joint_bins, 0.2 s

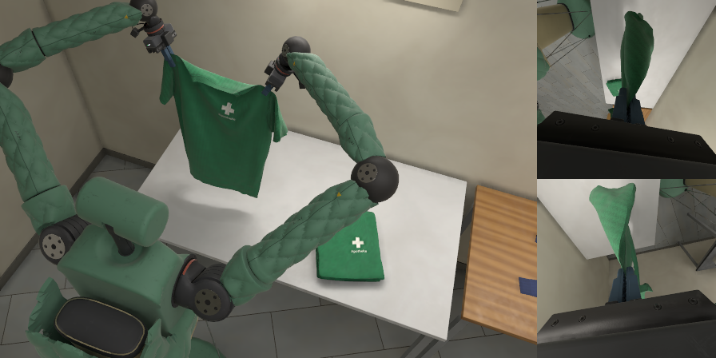R joints 141 40 -123 95 -34 74 -49, 748 -149 1559, -2 44 -90, -100 -2 1, 3. L joints 141 42 -122 93 -37 82 -57, 745 200 1579, -4 -37 -93, 99 -14 2, 3. Torso joints 848. Base. Camera -357 -524 2609, 57 18 -80, 34 -94 2

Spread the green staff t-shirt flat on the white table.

132 125 127 126 123 133 131 0 130 130 124 130 125 123 143 3 128 128 128 128
